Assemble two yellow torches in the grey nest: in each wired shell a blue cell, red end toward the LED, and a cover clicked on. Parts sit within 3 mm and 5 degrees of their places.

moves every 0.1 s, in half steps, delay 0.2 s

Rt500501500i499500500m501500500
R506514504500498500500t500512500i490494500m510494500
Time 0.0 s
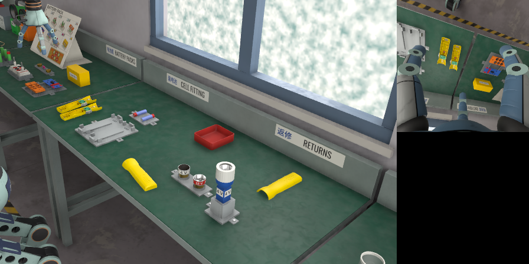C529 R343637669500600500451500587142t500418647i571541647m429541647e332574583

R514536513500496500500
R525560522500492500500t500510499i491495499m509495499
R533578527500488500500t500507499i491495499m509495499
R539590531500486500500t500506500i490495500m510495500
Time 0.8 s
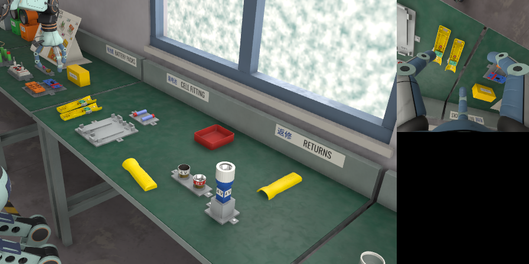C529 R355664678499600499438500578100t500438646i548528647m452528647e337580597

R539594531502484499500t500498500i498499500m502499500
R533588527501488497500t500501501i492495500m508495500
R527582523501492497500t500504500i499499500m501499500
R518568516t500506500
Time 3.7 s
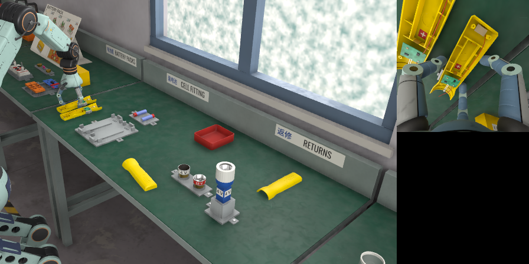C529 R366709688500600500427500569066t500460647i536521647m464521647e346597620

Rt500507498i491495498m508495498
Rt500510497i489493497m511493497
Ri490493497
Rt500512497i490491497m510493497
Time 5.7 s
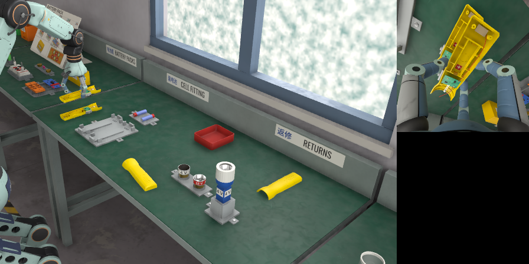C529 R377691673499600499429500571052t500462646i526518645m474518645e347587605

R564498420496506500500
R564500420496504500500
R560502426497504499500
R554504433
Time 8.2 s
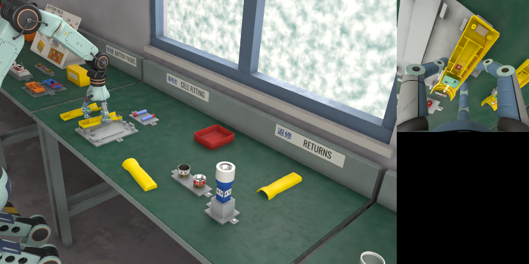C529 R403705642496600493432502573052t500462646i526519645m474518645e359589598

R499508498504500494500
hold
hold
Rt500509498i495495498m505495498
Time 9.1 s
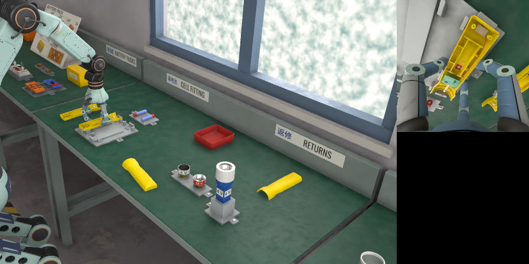C529 R403706642499600496432502574054t500460647i526519645m473519645e358588597

R495450504t500487500i516507501m484507501
R491456510t500494500i512504501m488504501
R481464521i505501500
R471472530m498500500
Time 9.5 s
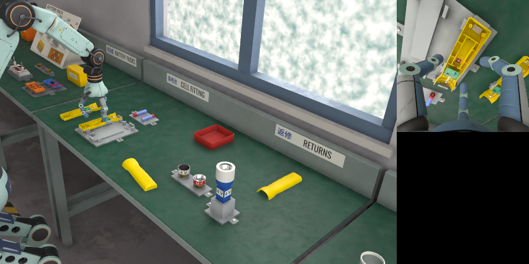C529 R402697643499600496432502574085t500447647i542526646m458526646e354584594

R461482541503502501500
R453490548
R443494560504502500500
R433500568
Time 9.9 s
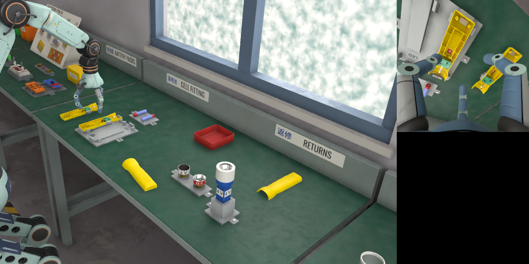C529 R395692650499600497433502574088t500448647i545526647m455526647e350583595

R436504563504500500500
R447510553
R457518542
R468524531
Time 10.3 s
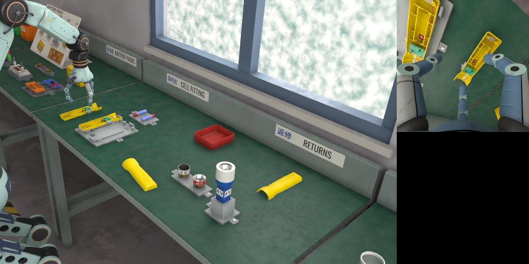C529 R382692664500600499433500574088t500448647i545526647m455526647e347584600

R482528519
R491530510
R497524503
R498516501
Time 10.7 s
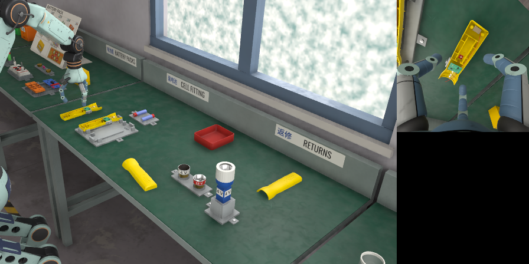C529 R376697670500600500433500575088t500448647i545526647m455526647e347587605

R500510500
R500508500
hold
hold
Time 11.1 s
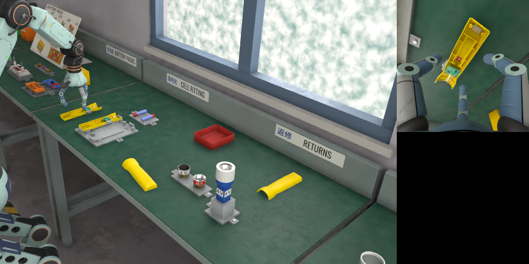C529 R375701670499600500433500575088t500448647i545526647m455526647e348588606

hold
R500516500
R500530500
R500530500
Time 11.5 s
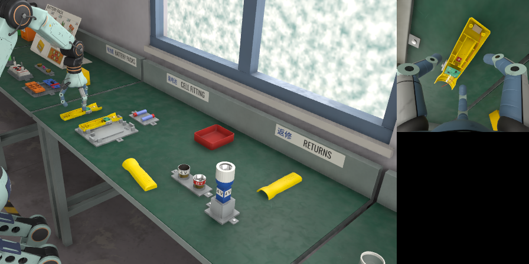C529 R375703670499600500433500574088t500448647i545526647m455526647e348588607

R500522500
R500516500
R500512500
R500508500
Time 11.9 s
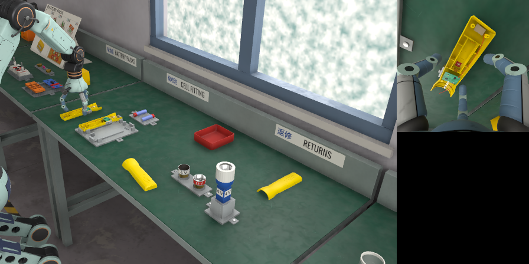C529 R375708670499600500433500574088t500448647i545526647m455526647e349591609

R500504500
hold
hold
R500500500t500505500i495497500m505497500
Rt500511500i490494500m510494500
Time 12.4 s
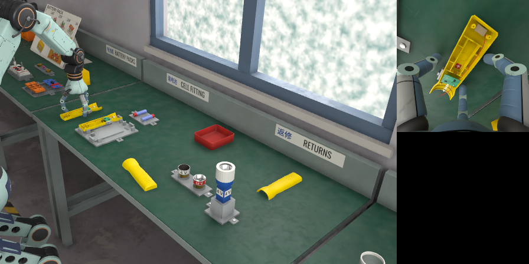C529 R375709670499600500433500575088t500448647i545526647m455526647e350591609

Rt500512500i490494500m510494500
Rt500512500i490494500m510494500
Rt500502499i497498499m503498499
Rt500505498i493496498m507496498
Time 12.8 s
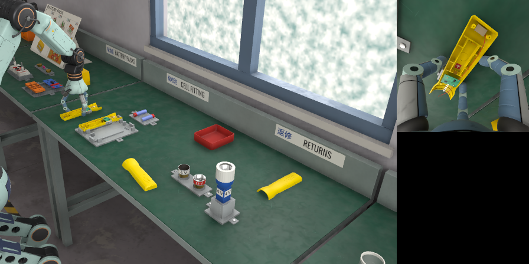C529 R375709670499600500433500575064t500460647i535520647m465520647e350591609

Rt500509497i490493497m510494497
Rt500511498i489493497m512493497
Rt500512498i490493498
Rm508492498
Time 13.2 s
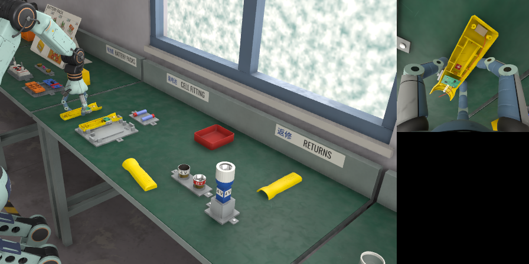C529 R375709670499600500433500575055t500461646i528518645m472519645e350591609

Ri494493498
Rm506492498
hold
R500496500
R500476500
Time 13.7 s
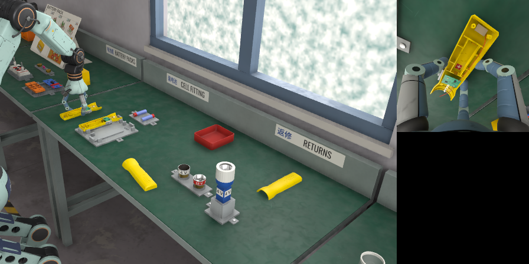C529 R375709670499600500433500575052t500462647i526518645m474518645e350591609

R502454499i495492498m505491498
R505446496
R508448492i494493497m507493497
R515454485
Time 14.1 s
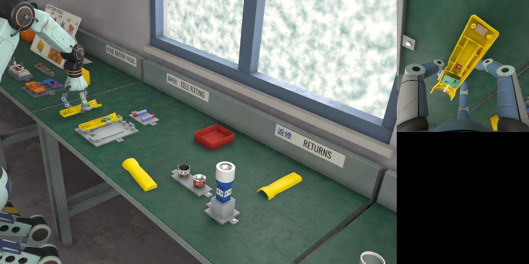C529 R376702670500600500433500575052t500462647i526518645m473518645e348588606

R522464475
R531474467
R541482458
R551492447497500499500
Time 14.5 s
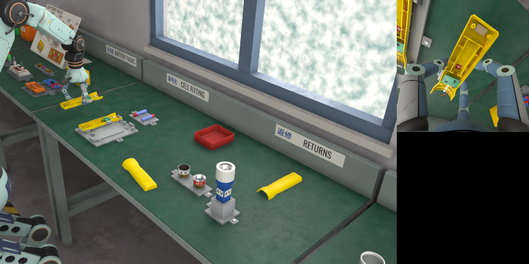C529 R380693666499600500433500574051t500462647i526518645m474518645e347584599

R558498438
R564500431496500502500
R570498426
R572500425497500499500
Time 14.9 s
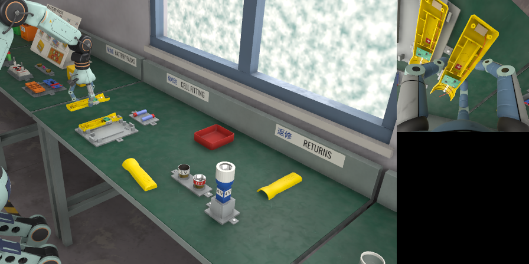C529 R391692653499600499433500574051t500462647i526518645m475518645e350583594

R572500425497500499500
R568502429496500500500
R561506434
R549512448
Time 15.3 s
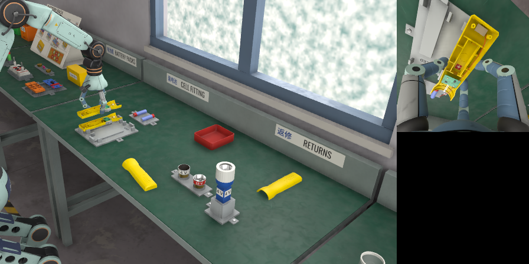C529 R407691637498600498433501574051t500462647i526518645m475518645e354583589

R537518460
R524526474i495493498m505493498
R513528486
R505522496
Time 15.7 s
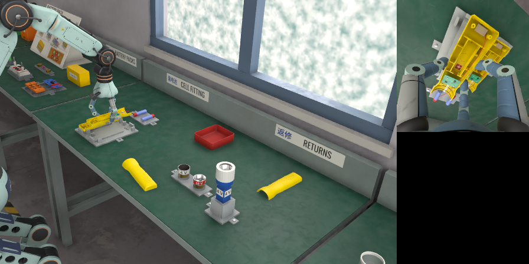C529 R417695626498600497433501574051t500462647i526518645m475518645e359585588

R500516500
R500512500
R500506500
R500502500
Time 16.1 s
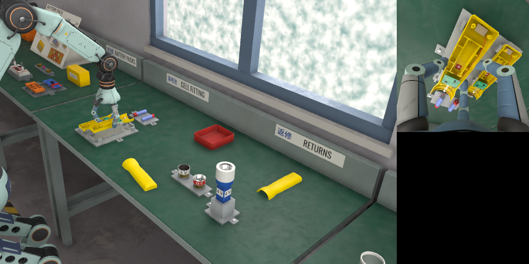C529 R418699625498600496433502574051t500462647i526518645m475518645e360586589

hold
hold
R500506500494500502500
R500512500492498506500
R499516503494498507500
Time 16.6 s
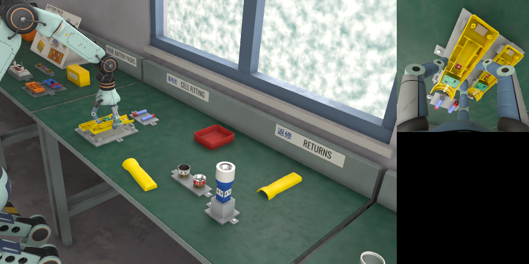C529 R418700625498600496433502575051t500462647i526518645m475518645e361587590

R501516502495500504500
R503514503
R503512503500500500500
R501512502503500497500
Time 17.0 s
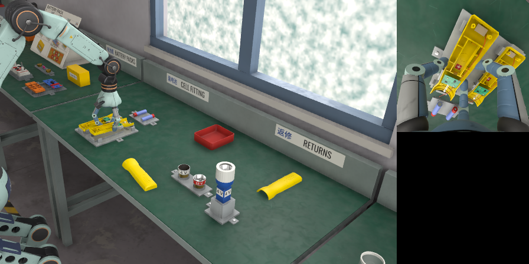C529 R418703625495599491433503574051t500462647i526518645m475518645e364590592

R500510500507500495500
R499508498507500495500
R499508498504500494500
hold
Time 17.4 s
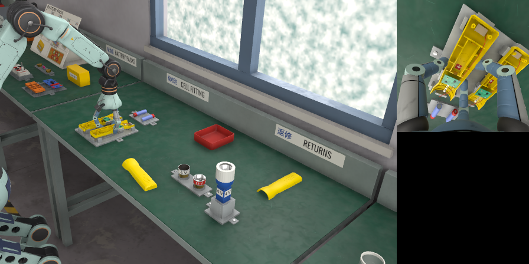C529 R419706626497600494433502574051t500462647i526518645m475518645e364590592

hold
hold
Rt500506499i497497499m503497499
R500498500t500499500i499500500m501500500
Rt500498500i502501500m498501500
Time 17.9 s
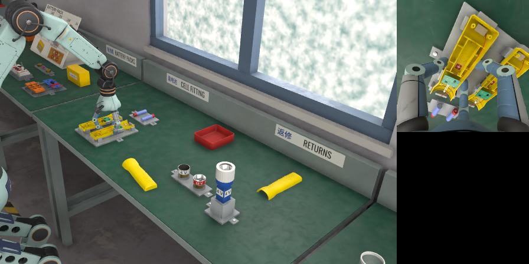C529 R418707626499600495433503574051t500461647i526518645m475518645e363589591

R500494500t500496500i504502500m496502500
R500476500t500492500i512505501m488505501
R501456502i512504501m488504501
R504450505t500498500
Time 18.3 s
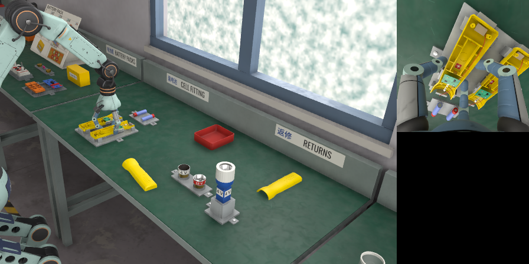C529 R418704626499600495433503574062t500456647i530521645m470521645e362588591

R510456509i504501501m495501501
R519464520i502500501
R528472529503500501500
R536482539
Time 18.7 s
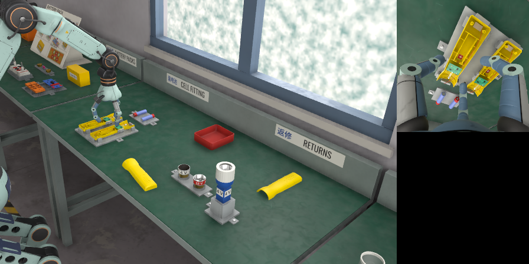C529 R421694628499600495433503574076t500454647i539523646m461523647e360587590

R546490546502500499500
R557496556504500498500
R566500567
R567502569504500498500
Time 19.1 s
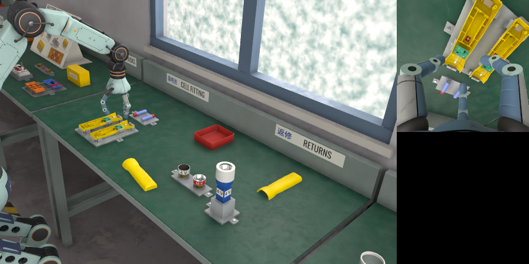C529 R431691638499600497433501574076t500454647i539523647m460524647e367593595

R566504567
R559506562504500498500
R551510552
R542516541504500498500
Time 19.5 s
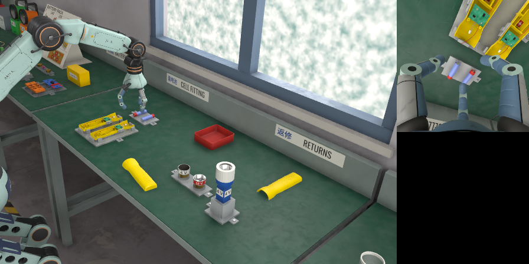C529 R445692653499600499433500574076t500454647i539523647m460524647e377608604

R531522530
R519526518
R508528509
R504522505
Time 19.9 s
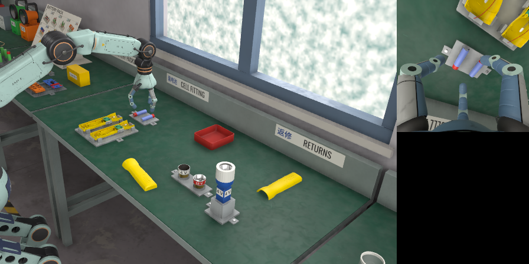C529 R452697660499600500433499574076t500454647i539523647m460524647e383621609

R501516502
R500508500
R500506500
hold
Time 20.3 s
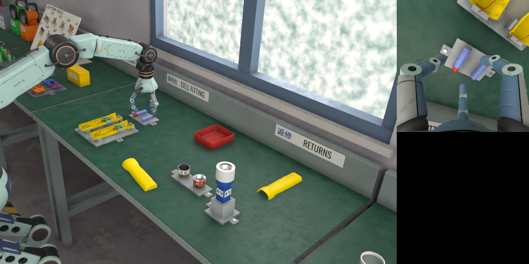C529 R452700661500600500433500574076t500454647i539523647m460524647e384622610

hold
hold
R500514500500498500500t500512500i490494500m510494500
R498530501
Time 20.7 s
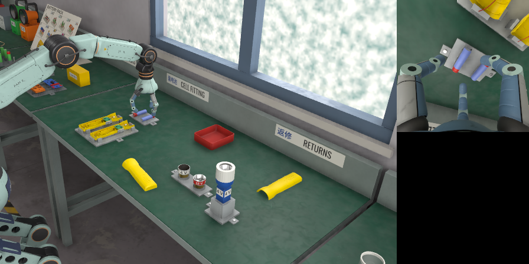C529 R452701661500600500433500574076t500454647i539523647m460524647e384622610

R498532501t500512500i489494500m510493500
R500526500t500504499i496497499m504497499
R500518500t500507498i491495498m509495498
R500512500t500503499i498498499m503499499
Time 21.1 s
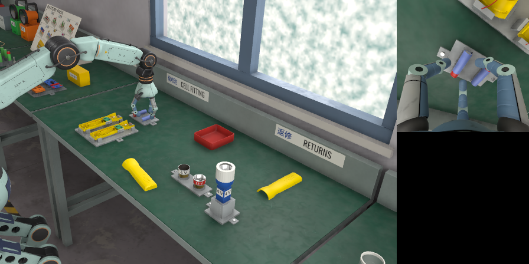C529 R452707661500600500432500573050t500467647i528517647m471517647e385624611

R500508500t500505499i494497499m506497499
R500504500t500498501i502501501m498501501
R500502500t500498501
hold
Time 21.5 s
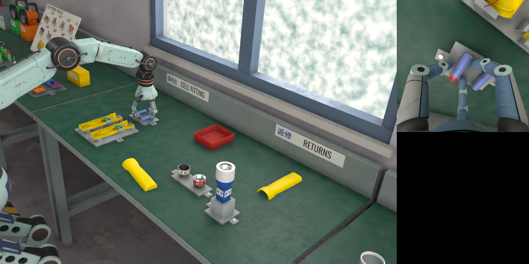C529 R452709661500600500432500573040t500471646i524514646m476514646e385625611

hold
Rt500506500i495497500m505497500
Rt500512500i490494500m510494500
Rt500512500i490494500m510494500
Rt500501499i498499499m502499499
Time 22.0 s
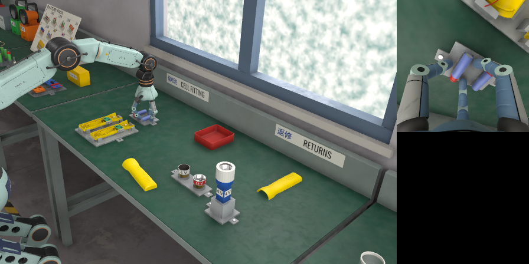C529 R452709661500600500432500573039t500473647i524514647m476514647e385625611

Rt500502498i496498498m504498498
Rt500506496i492495495m508495495
Rt500510497i489493495m511493495
hold
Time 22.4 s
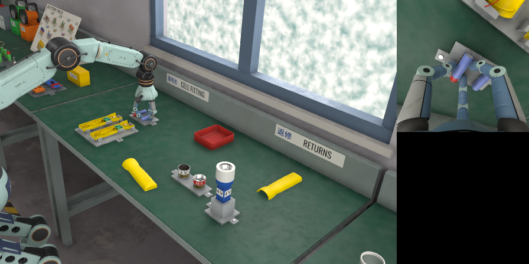C529 R452709661500600500432500573025t500479646i517510645m483510645e385625611

Rt500509497
hold
hold
R500478500
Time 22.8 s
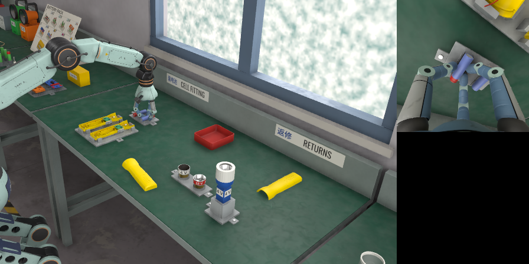C529 R452709661500600500432500573016t500480646i511509644m489509643e385625611

R500456500
R495448498
R489452494
R481458491
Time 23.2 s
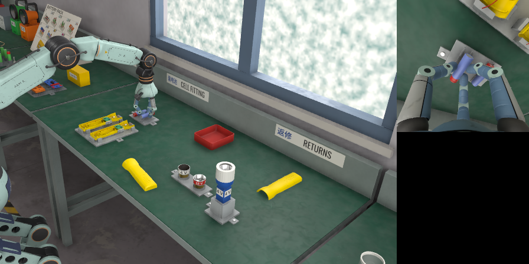C529 R452703661500600500432500573016t500480646i511509643m489509643e383622610

R474464490
R463472485
R455480480
R443486474500500500500
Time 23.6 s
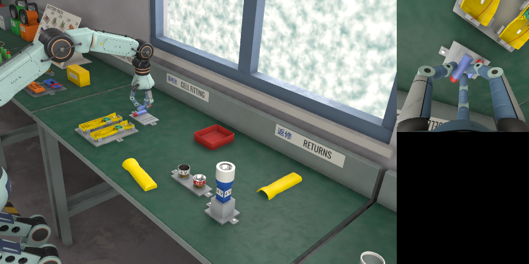C529 R447694659500600500432500573016t500480646i511509643m489509643e379612607

R435492469
R421496464500500500500
R412498462
R406498460500500500500
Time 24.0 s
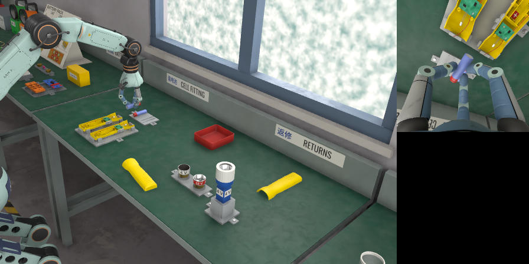C529 R434692652501600501432500573016t500480646i511509643m489509643e368597600

R407500457
R413502461
R422506466
R438514472
